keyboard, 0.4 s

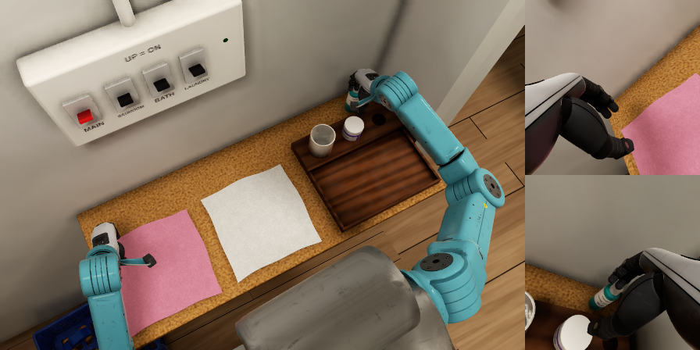R 254 1054 674, -9 100 0, -12 -1 99, 64, tips 15 7 125, 21 87 126, 4 86 126. L -330 1050 267, 0 100 0, 46 0 -89, 46, tips 15 -16 125, 21 -78 125, 4 -77 125. Base. Camera 1214, 0 92 40, 100 0 0

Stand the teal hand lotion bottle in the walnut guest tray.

R> d1 r3 w18 e16 j3
